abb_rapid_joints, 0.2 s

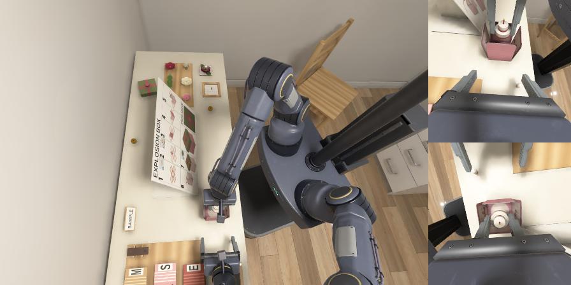R joints -32 47 -3 98 -14 38 147, 442 44 89, 5 16 -98, 96 -28 0, 39. L joints 16 48 3 87 19 63 51, 475 159 67, -20 -67 -71, -96 28 0, 102. Torso joints 532. Base. Camera 567 146 923, -22 -39 -89, -94 32 9
T_ROB_R: MoveAbsJ [-31.7,47.2,-2.6,98.3,-14.3,38.0,147.0], vmax, fine, tool0;
T_ROB_R: g_MoveTo 38.7;
T_ROB_L: MoveAbsJ [15.9,48.4,3.1,87.0,19.2,63.4,50.8], vmax, fine, tool0;
T_ROB_L: g_MoveTo 102.2;
Set_torso [532.5];
Set_base [0.0,0.0,0.0];

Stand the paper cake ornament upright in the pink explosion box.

T_ROB_R: MoveAbsJ [-29.9,51.1,-2.0,98.8,-16.3,33.5,148.2], vmax, fine, tool0;
T_ROB_R: g_MoveTo 37.9;
T_ROB_L: MoveAbsJ [15.9,48.3,3.1,87.0,19.2,63.5,50.8], vmax, fine, tool0;
Set_base [0.1,0.1,0.0];
